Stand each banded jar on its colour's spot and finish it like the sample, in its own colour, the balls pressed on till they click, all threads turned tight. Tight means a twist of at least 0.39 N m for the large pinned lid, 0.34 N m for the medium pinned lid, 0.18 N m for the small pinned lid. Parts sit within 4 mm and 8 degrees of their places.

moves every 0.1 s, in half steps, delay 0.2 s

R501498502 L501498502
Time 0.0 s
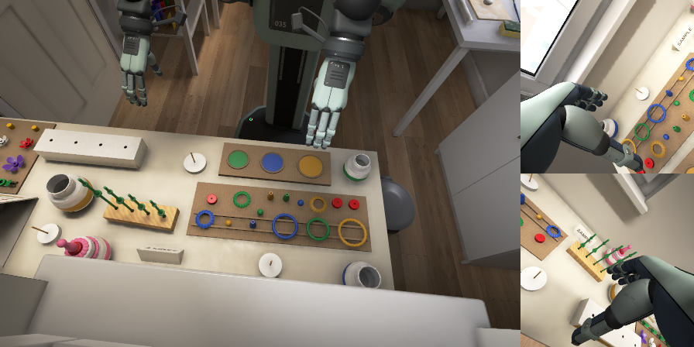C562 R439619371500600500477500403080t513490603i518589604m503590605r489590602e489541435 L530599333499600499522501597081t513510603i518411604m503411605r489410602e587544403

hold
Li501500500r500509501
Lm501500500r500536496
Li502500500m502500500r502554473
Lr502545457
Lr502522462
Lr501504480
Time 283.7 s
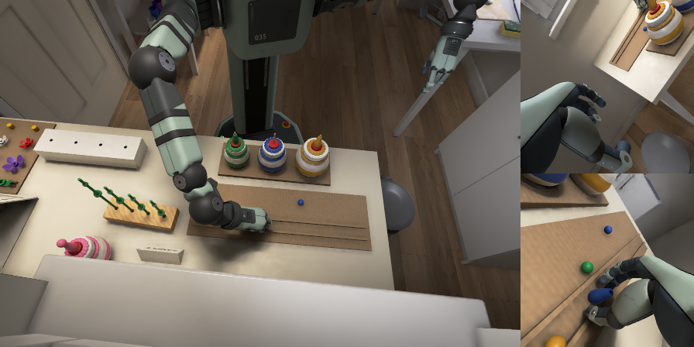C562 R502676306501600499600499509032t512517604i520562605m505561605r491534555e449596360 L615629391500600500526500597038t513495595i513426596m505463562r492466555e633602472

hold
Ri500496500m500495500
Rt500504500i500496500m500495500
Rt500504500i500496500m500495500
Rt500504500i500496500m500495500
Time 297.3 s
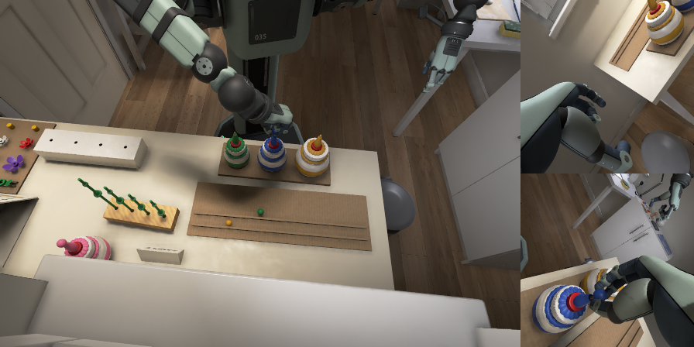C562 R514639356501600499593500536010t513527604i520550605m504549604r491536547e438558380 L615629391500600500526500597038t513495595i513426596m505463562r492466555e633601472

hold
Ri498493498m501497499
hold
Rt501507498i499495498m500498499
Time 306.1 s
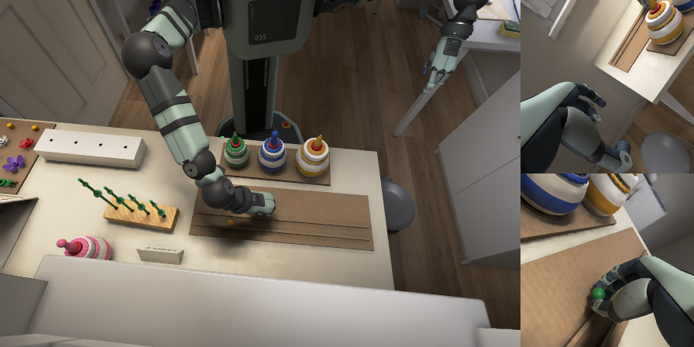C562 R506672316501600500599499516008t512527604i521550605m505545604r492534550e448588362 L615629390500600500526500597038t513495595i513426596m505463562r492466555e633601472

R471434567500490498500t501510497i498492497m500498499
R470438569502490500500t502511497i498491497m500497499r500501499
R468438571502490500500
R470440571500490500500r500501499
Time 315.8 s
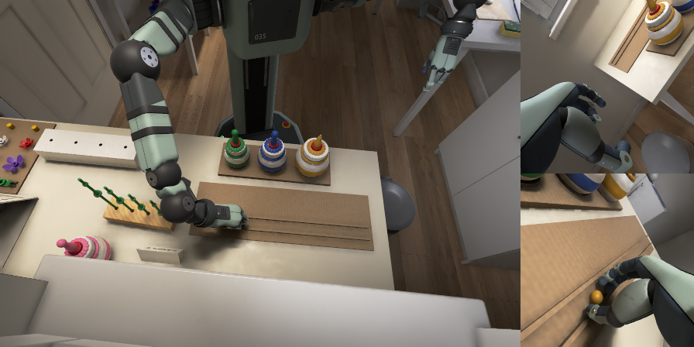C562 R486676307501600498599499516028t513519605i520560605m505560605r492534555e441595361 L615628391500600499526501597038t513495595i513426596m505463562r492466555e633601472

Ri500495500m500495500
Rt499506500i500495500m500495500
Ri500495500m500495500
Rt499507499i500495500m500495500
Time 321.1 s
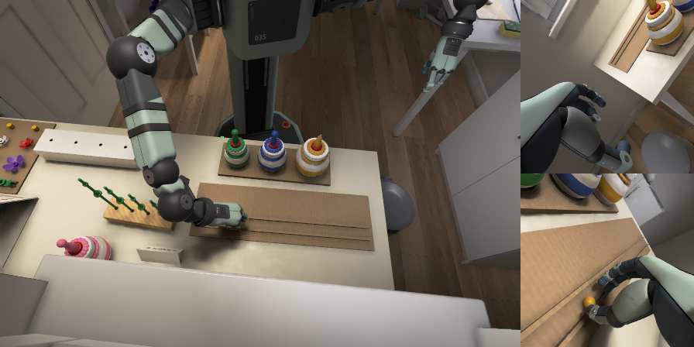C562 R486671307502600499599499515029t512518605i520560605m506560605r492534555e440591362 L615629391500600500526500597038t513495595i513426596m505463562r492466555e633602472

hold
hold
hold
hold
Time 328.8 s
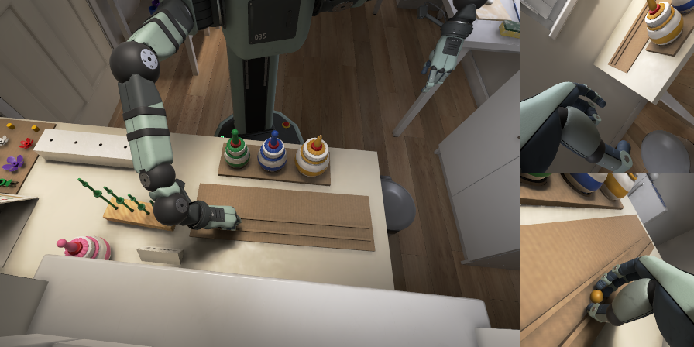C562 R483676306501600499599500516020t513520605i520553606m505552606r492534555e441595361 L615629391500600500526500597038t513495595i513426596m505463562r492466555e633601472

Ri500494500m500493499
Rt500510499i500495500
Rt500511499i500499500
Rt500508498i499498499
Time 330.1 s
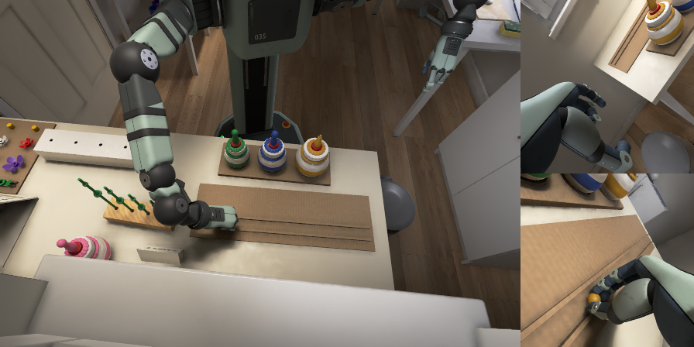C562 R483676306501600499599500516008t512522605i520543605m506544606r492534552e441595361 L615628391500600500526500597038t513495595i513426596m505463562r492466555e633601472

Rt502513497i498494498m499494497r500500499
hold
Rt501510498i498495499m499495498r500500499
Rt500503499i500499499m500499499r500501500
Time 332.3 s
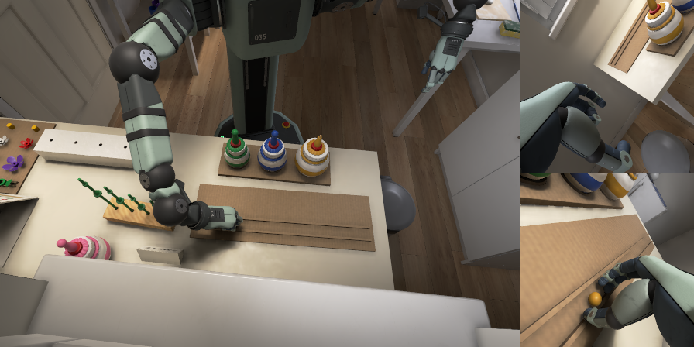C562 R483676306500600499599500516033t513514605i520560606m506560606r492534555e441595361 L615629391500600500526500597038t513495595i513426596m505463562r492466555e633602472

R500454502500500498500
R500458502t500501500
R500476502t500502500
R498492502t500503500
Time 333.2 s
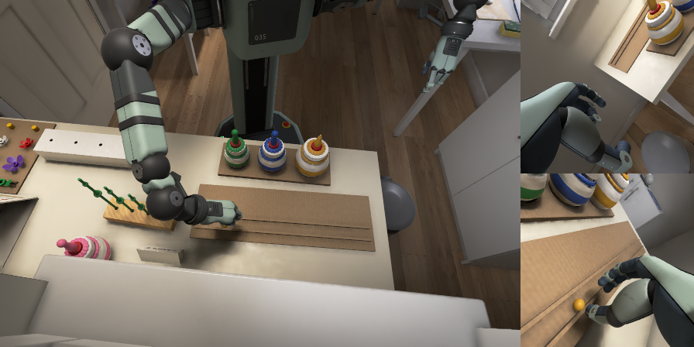C562 R483666306502600499599499516028t513518605i520560606m506560606r492534555e439589363 L615629391500600500526500597038t513495595i513426596m505463562r492466555e633602472

R496538501
R500528502
R500520502
R500510502
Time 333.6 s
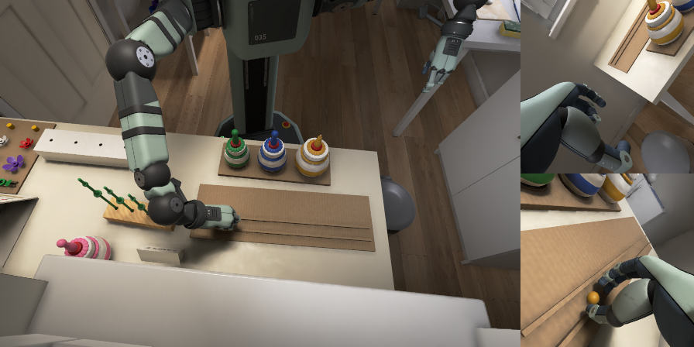C562 R481674306502600500599498516028t513519605i520560606m506560606r492534555e440595362 L615629391500600500526500597038t513495595i513426596m505463562r492466555e633602472

Rt499500500
Rt499502500i500497500m499497500
Rt499506500i500494500m499494500
Ri500494500
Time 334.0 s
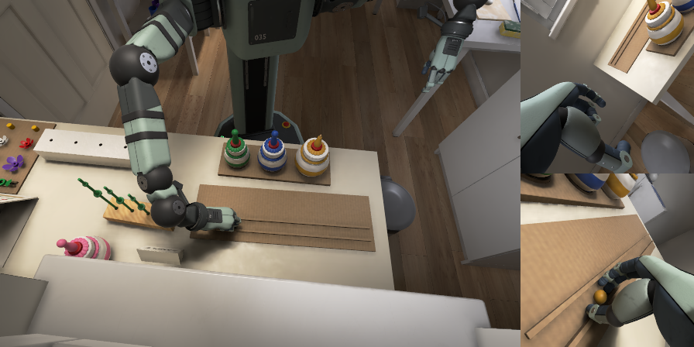C562 R482677306502600499599499516028t513519605i520560606m506560606r492534555e440597361 L615629391500600500526500597038t513495595i513426596m505463562r492466555e633602472

Rt500506500i500494500m500494500
Rt500506500i500494500m500494500
Rt500506500i500494500m500494500
Rt500507499i500493499m500494499
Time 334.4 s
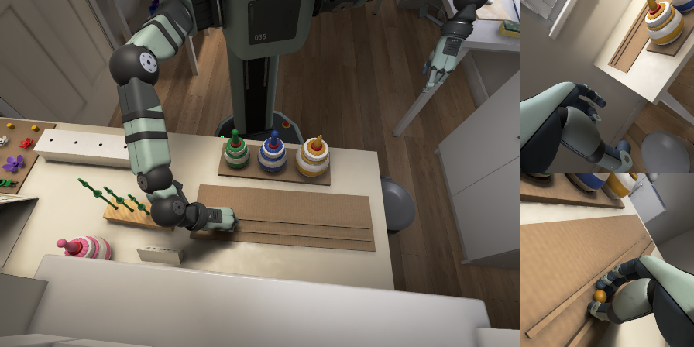C562 R481677306501600499599499516017t513523605i520553606m505553606r492534555e440596361 L615629391500600500526500597038t513495595i513426596m505463562r492466555e633602472

Rt500502499i500493499m500499499
Rt500505498i500498499m500497498
Rt500510497i499498499m500495498
Rt501515496i499496498m500493497r500500497
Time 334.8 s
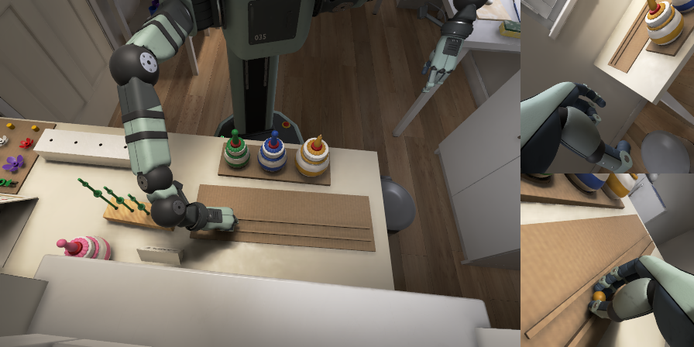C562 R482677306501600499599499516012t513524605i520547606m505550606r492534555e440596361 L615629391500600500526500597038t513495595i513426596m505463562r492466555e633602472

Rt501513497i499496499m500494498
hold
Rt501512497r500500498
Rt501513496i499494498m499493497r500500498
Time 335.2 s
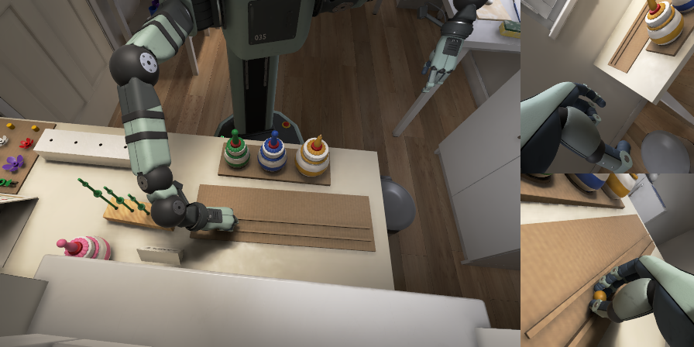C562 R482677306501600499599499516010t513526605i520548606m506550606r492534553e440596361 L615629391500600500526500597038t513495595i513426596m505463562r492466555e633602472

Rt501514496m499492497r500500498
Rr500500498
Rr500500498
R500498502t501514496r500500498
R500496502
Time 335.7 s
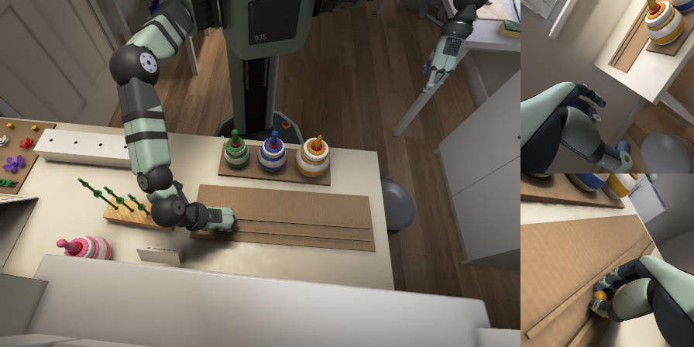C562 R482677306502600499599499516009t513526605i520547606m505549606r492534550e440596361 L615629391500600500526500597038t513495595i513426596m505463562r492466555e633602472

R498492502
R498490502r500501499
R500488502
R500488502
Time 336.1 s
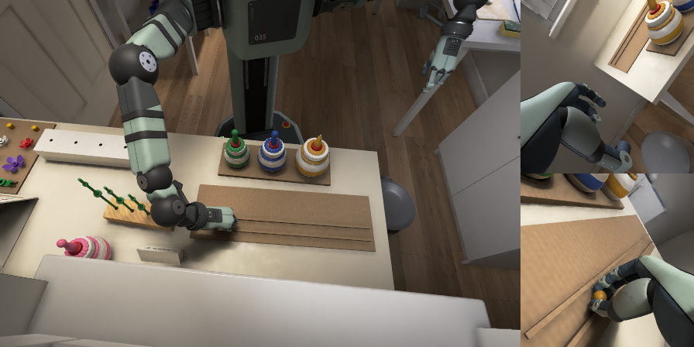C562 R482676306502600499599499516009t513526605i520547606m505549606r492534548e440596361 L615629391500600500526500597038t513495595i513426596m505463562r492466555e633602472

hold
Rm500492496r500501499
hold
hold
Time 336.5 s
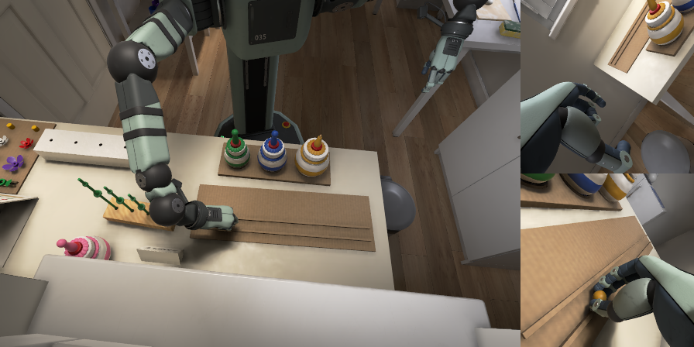C562 R482675306502600499599499516009t513526605i520547606m505549606r492535548e440595362 L615629391500600500526500597038t513495595i513426596m505463562r492466555e633602472

R512478513500498500500
R529458525500496500500
R547446539500490500500
R559444548500484500500
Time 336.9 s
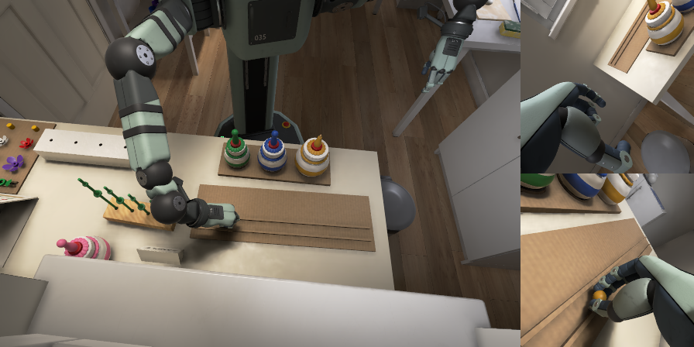C562 R484672308502600500599498517009t513526605i520547606m505549606r492536547e440593362 L615629390500600500526500597038t513495595i513426596m505463562r492466555e633602472

R564442551500482500500
R564444551500484500500
R564444551500484500500
R566446554502482500500
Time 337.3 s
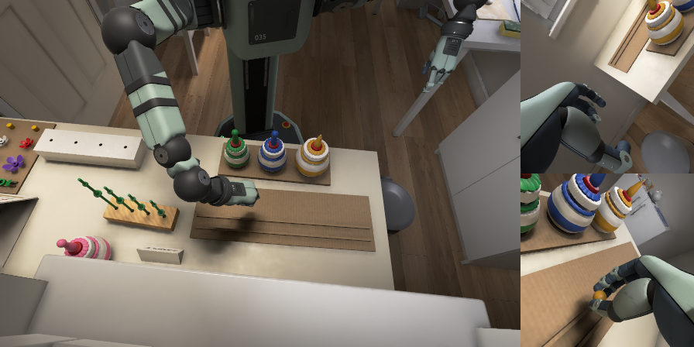C562 R497659318501600499596499528009t513526605i520547606m505549606r492536547e443580365 L615629391500600500526500597038t513495595i513426596m505463562r492466555e633602472

R566448554502482500500
R566450554500482498500e524474511
R566452554500482498500e525478510
R568452554500482500500e532478511
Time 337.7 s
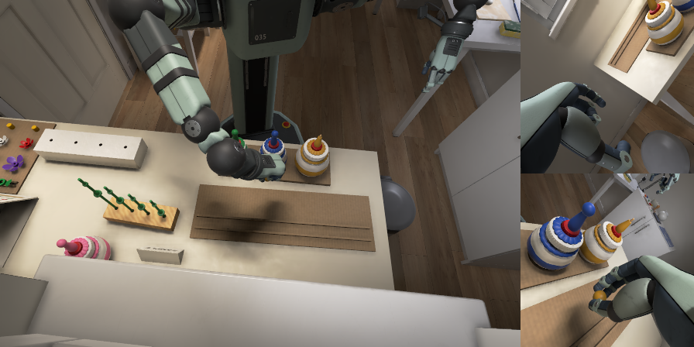C562 R512648329501600500591499541009t513526605i520547606m505549606r492536547e449571369 L615629391500600500526500597038t513495595i513426596m505463562r492466555e633602472

R569454556500484500500i498493497m500493497
R569458556500484500500
R569464556500482500500
R568470554500484498500
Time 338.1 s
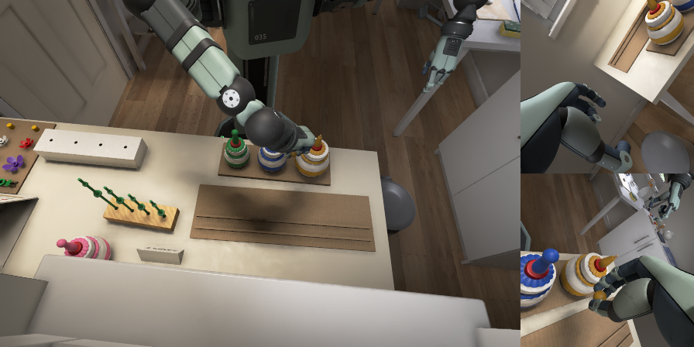C562 R528638342501600500585499553009t513526605i520547605m505549606r492536547e456565371 L615629391500600500526500597038t513495595i513426596m505463562r492466555e633601472

R557480547500490498500t501511497i499496498m499494497
R541490536
R520496521
Ri499495499
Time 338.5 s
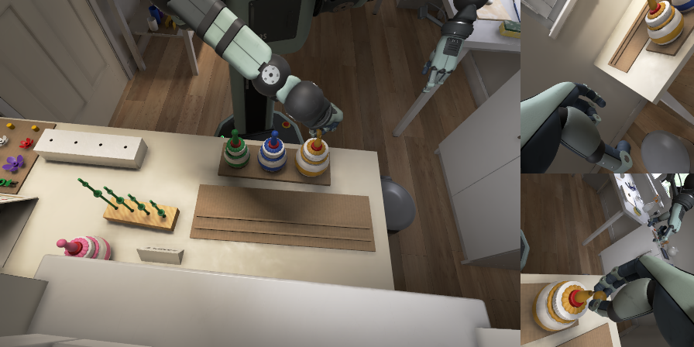C562 R542632353501600500579499561010t513526605i520547605m505549606r492536547e465563374 L615629391500600500526500597038t513495595i513426596m505463562r492466555e633601472

hold
hold
hold
hold
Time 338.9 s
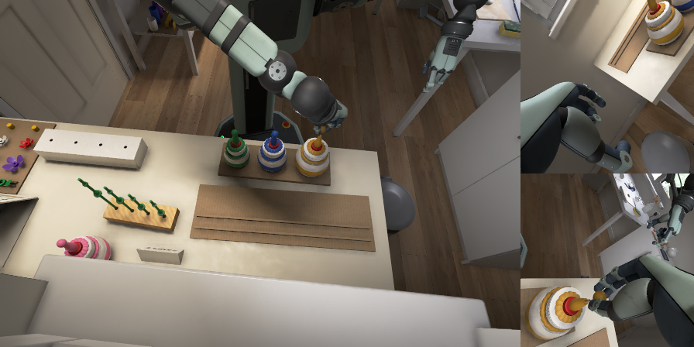C562 R544632354501600500579499561010t513526605i520548606m505549606r492536547e466562374 L615629391500600500526500597038t513495595i513426596m505463562r492466555e633601472

R500510502
R502520500
R500518500
R498512502
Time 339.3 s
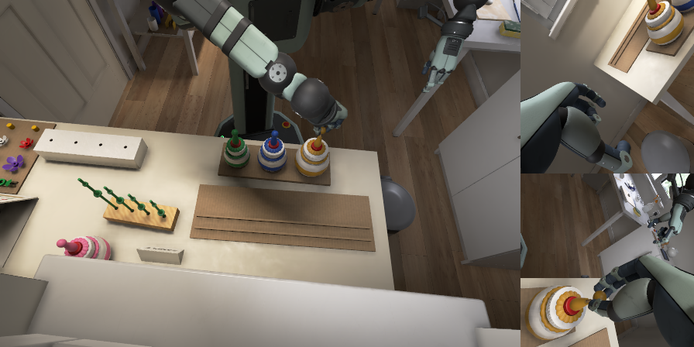C562 R544634354501600500579499561010t513526605i520547606m505549606r492536547e467563374 L615629391500600500526500597038t513495595i513426596m505463562r492466555e633601472

R497512503
R498510502500500502500
R498508502
Rt500512497i499495498
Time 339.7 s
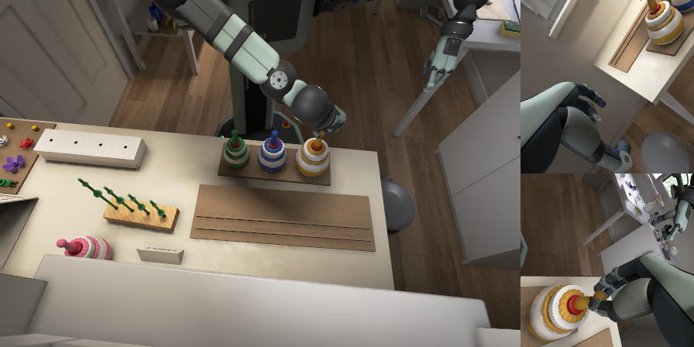C562 R544637354501600500579499561010t513526605i520547606m505549605r492536547e467564373 L615629391500600500526500597038t513495595i513426596m505463562r492466555e633601472

hold
Rm500495498
hold
hold
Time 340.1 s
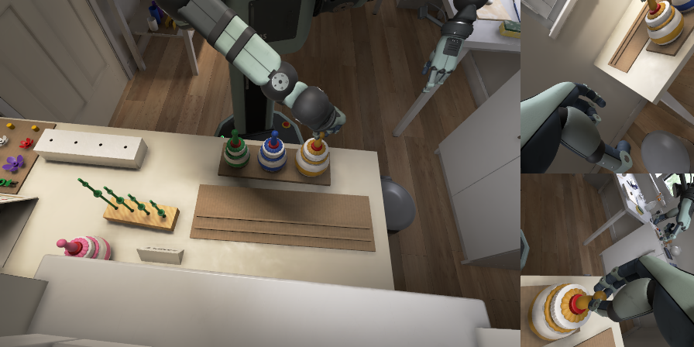C562 R544638354500600500579500561010t513526605i520547605m505549605r492536547e468565373 L615629391500600500526500597038t513495595i513426596m505463562r492466555e633601472

Rt500506499i500497499m500497499
Rt500499500i500499500m500499500
Ri500501500m500501500
hold
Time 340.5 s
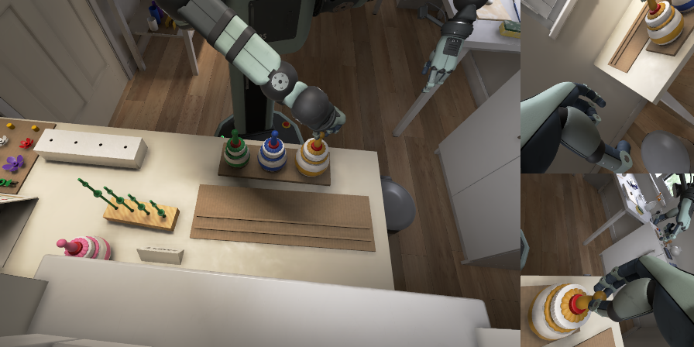C562 R544638354500600500579500561010t513525605i520547605m505550606r492536547e468565373 L615629391500600500526500597038t513495595i513426596m505463562r492466555e633601472

Rt500500499i500502500m500501500
Rt500499500m500501500
Rt500495500i500505500m500505500
Rt500495500i500508500m500506500r500499504
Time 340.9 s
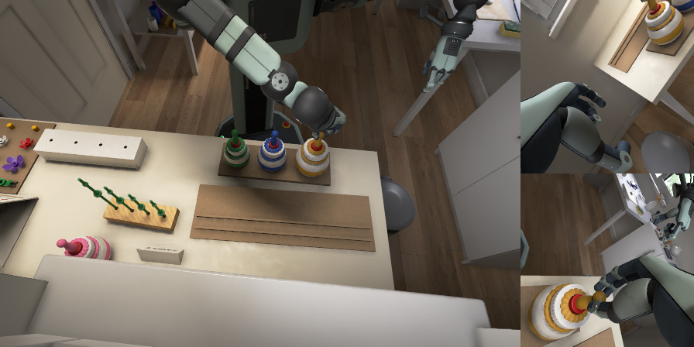C562 R544638354500600500579500561014t513523605i520549606m505551606r492536547e468564373 L615629391500600500526500597038t513495595i513426596m505463562r492466555e633601472

Rt500498499m500505499r500499505
Rt500501499r500500506
Ri500501500r500499505
Rt500502500r500499504
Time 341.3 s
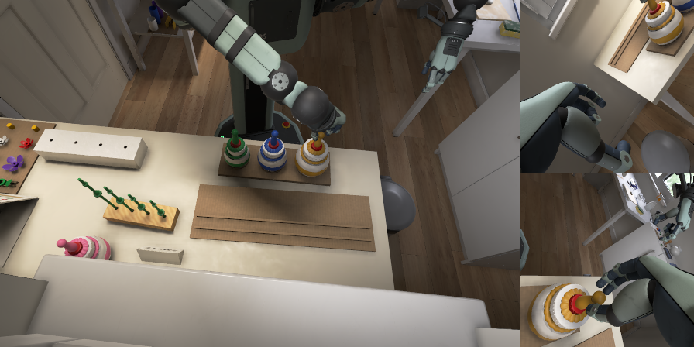C562 R544638354500600500579500561024t513520605i520556606m505556605r492535551e468564373 L615629391500600500526500597038t513495595i513426596m505463562r492466555e633601472

R496492499
R497478497
R497476497t500503500i500495500m500497500
R496486499t500505500i500494500m500495500
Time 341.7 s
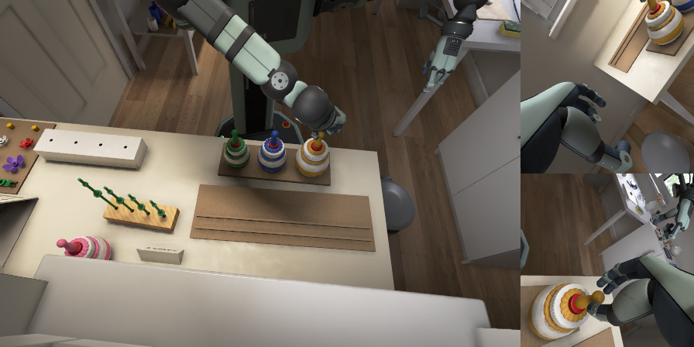C562 R544637354500600500579500561022t513522604i520557606m505557605r492534555e468564373 L615629391500600500526500597038t513495595i513426596m505463562r492466555e633601472

Ri500494500
Rt499504500i500493499m500495500
Rt499504500m500495500
R498500502t500504500i500497500m500495500
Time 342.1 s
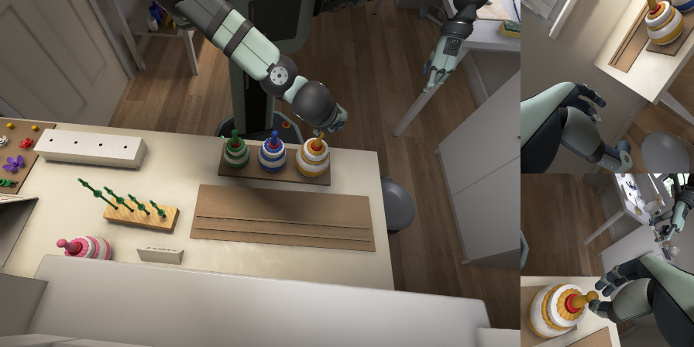C562 R544634353500600500579500561013t513526604i520551606m505552605r492534555e468563374 L615629391500600500526500597038t513495595i513426596m505463562r492466555e633601472

Rt500503500i499500500m500498500
Rt501510497i499495499m500496498r500500499
Rt500501500i500499500m500499500r499500500
Rt501506498i500497499m500497499
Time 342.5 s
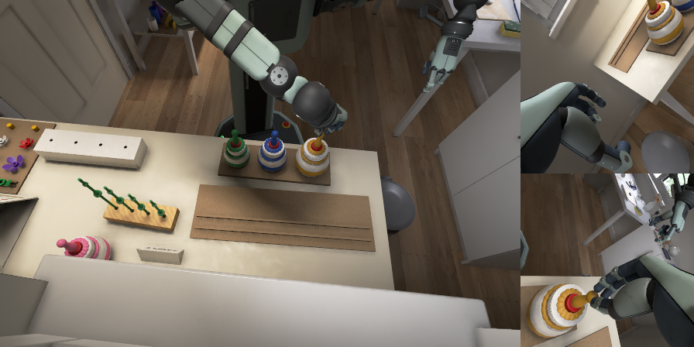C562 R544634353500600500579500561004t513530604i520547605m505548605r492534555e468563373 L615629391500600500526500597038t513495595i513426596m505463562r492466555e633601472

R498502502t502515494i498493497m500493497r500500498
R498508502t499500500i500501500m501500500r500500501
R498512502t499495502i500503501m500502502
R498516502i501503501m500503502
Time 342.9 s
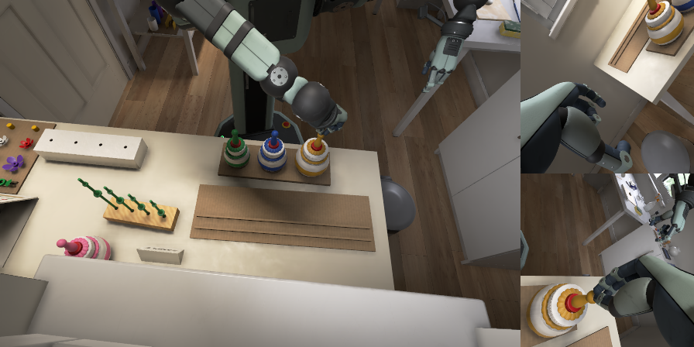C562 R544635353500600500579500561000t513538602i519544604m505544603r491534554e468564373 L615629391500600500526500597038t513495595i513426596m505463562r492466555e633601472

R498522502500500500500t499494502
R496526501t499494502m500503501
R496528501t499493502m500504501
Rm500504502
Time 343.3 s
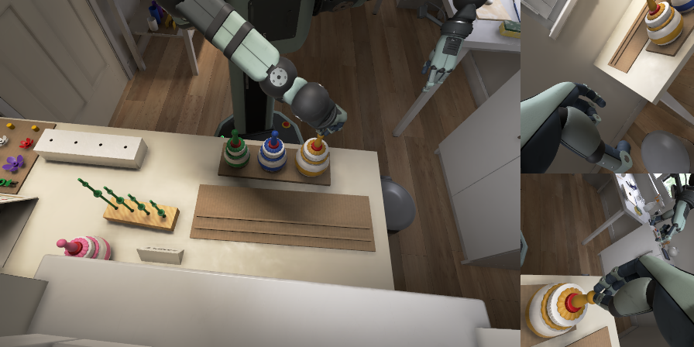C562 R544635353502600499579499561000t513536603i520547605m505545604r491534556e468564373 L615628391500600499526501597038t513495595i513426596m505463562r492466555e633601472

Rt499491503
Rt499490503
Rt499498501i499497499m500499499r500500499
R496520501t500501500i499496499m500496498r500500498
R496510501r500500497
R498498502i500498499m500498499r500500498
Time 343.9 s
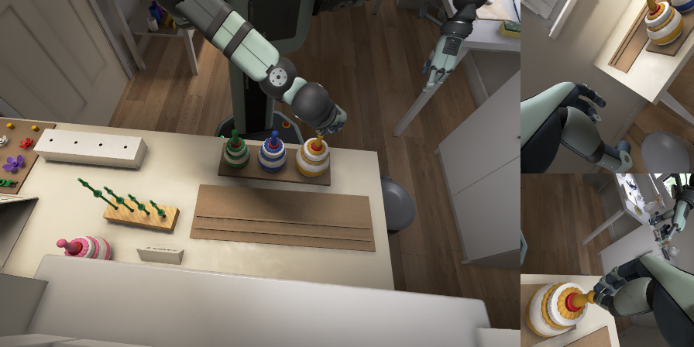C562 R544635353501600499579500561000t513537603i520546605m505547605r491534555e468564373 L615629391500600500526500597038t513495595i513426596m505463562r492466555e633601472

R497486503t499496501i500501500m500501500r501500500
R485474503500502500500t499493501i500504500m500504500r500500502
R463464502500506500500t499488502i501509501m500508501r500500502
R441468499500516498500t500487501i500511500m500510500
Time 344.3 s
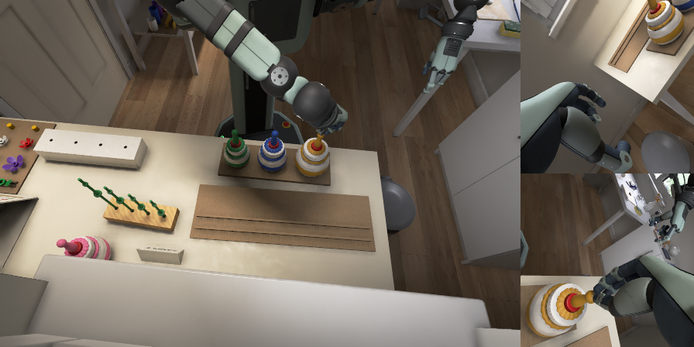C562 R544634353500600500579500561000t513535603i520546605m505547605r492534554e468563374 L615629390500600500526500597038t513495595i513426596m505463562r492466555e633601472

R427480496500526498500t500487500i500512500m500512500
R421490495500534500500t500488500i500512500m500512500e421482522
R421496495500536500500t500488500i500512500m500512500
R421498497500536500500t500488500i500512500m500511500
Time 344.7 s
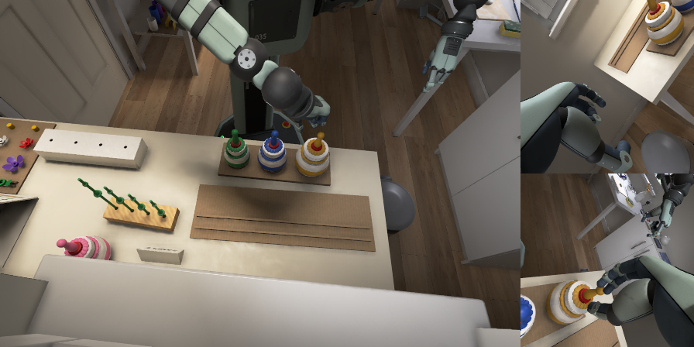C562 R531628352501600500588499548025t513521604i520558605m505558605r491534555e456558377 L615628391500600500526500597038t513495595i513426596m505463562r492466555e633601472

R421498497500536500500t500488500i500511500m500511500
R421498497500536500500t500491500i500508500m500508500
R421498497500536500500
R421498497502536500500
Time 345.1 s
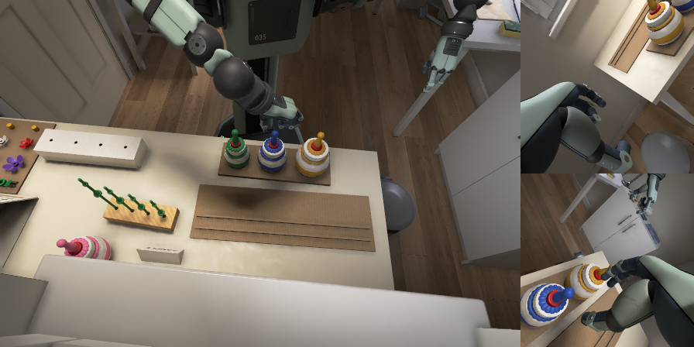C562 R513628351501600499598499521053t512507605i520573605m505572605r491534555e438555384 L615629391500600500526500597038t513495595i513426596m505463562r492466555e633602472

R421500497502534502500
R421500495500534502500
R421500495500536500500
R421502497500536500500e439520542
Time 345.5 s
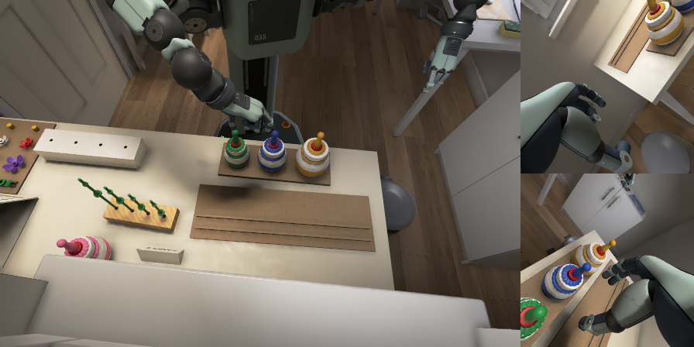C562 R496628350500600499600499494059t512503605i520575605m505575605r491534555e423554394 L615629391500600500526500597038t513495595i513426596m505463562r492466555e633602472

R423502497500536500500e426548531
R423502495500536500500e413588515
R423502495500534502500e417612506
R421502495502534502500e436610504
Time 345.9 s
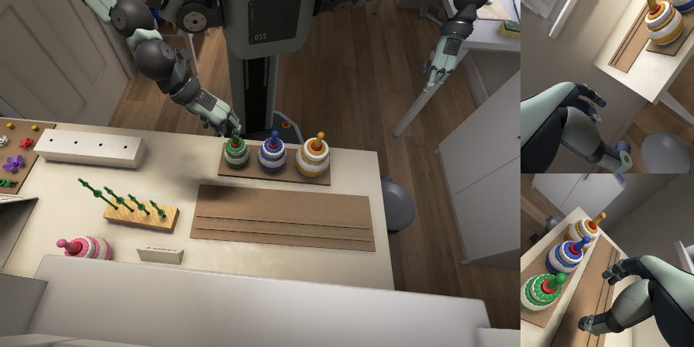C562 R479628349501600499594499466060t512503605i520575605m505575605r491534555e408561403 L615629391500600500526500597038t513495595i513426596m505463562r492466555e633601472

R421502497502536502500e453596508
R423500497500536502500e465584511
R423500497500534502500e475574511
R427502496500526502500e483560511
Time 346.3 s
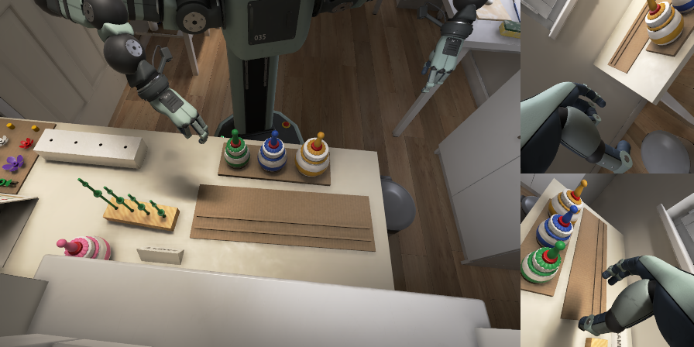C562 R461629347501600499582499442060t512503605i520575605m505575605r491534555e393585405 L615628391500600500526500597038t513495595i513426596m505463562r492466555e633601472

R438502494500514502500e493544505
R456500496
hold
R498496502
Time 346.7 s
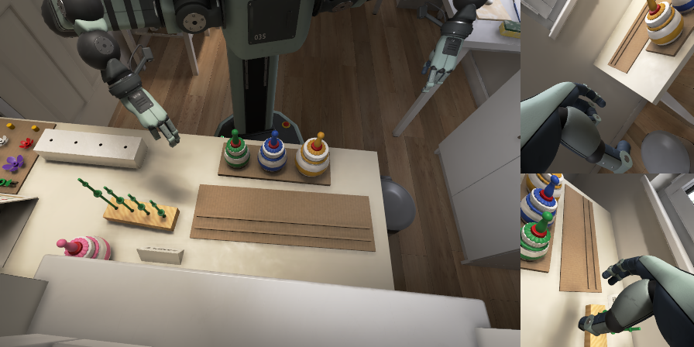C562 R446629346500600499571499430060t512503605i520575605m505575605r491534555e388600407 L615628391500600500526500597038t513495595i513426596m505463562r492466555e633601472

hold
hold
hold
hold
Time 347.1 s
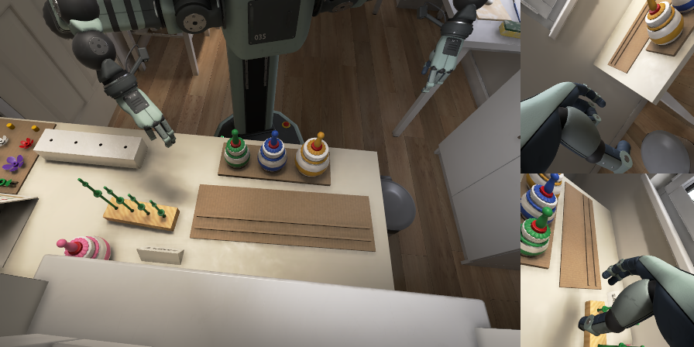C562 R445629346500600499571499430060t512503605i520575605m505575605r491534555e388601408 L615629391500600500526500597038t513495595i513426596m505463562r492466555e633601472

hold
hold
hold
hold
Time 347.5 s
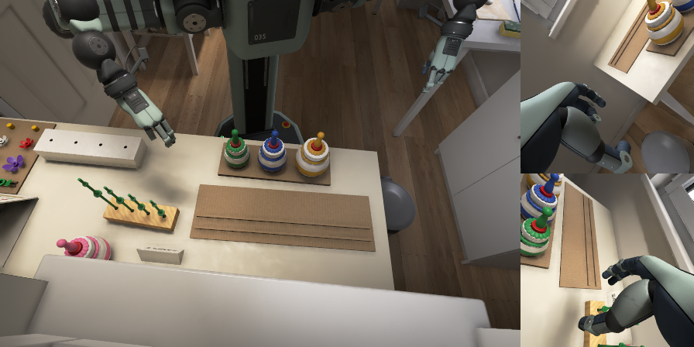C562 R445629346500600499571499430060t512503605i520575605m505575605r491534555e388601407 L615628391500600500526500597038t513495595i513426596m505463562r492466555e633601472

hold
hold
